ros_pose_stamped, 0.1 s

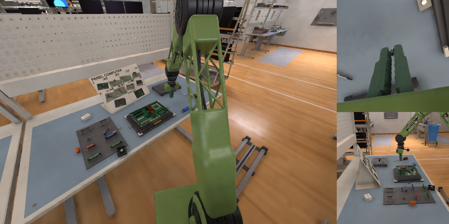R 824 23 59, 1 0 -100, -32 95 -1, 8. Base. Camera 22 181 618, 74 -12 -66, -16 -99 0
pose: {position: {x: 0.8237, y: 0.0230, z: 0.0587}, orientation: {x: -0.163, y: 0.987, z: -0.002, w: 0.003}}
gripper: {position: 0.0076}
base: {forward: 0.0000, left: 0.0000, turn_left: 0.000}

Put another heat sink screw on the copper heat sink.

pose: {position: {x: 0.7799, y: 0.0730, z: 0.0741}, orientation: {x: -0.196, y: 0.981, z: -0.001, w: -0.001}}
gripper: {position: 0.0000}
base: {forward: 0.0000, left: -0.0002, turn_left: 0.000}
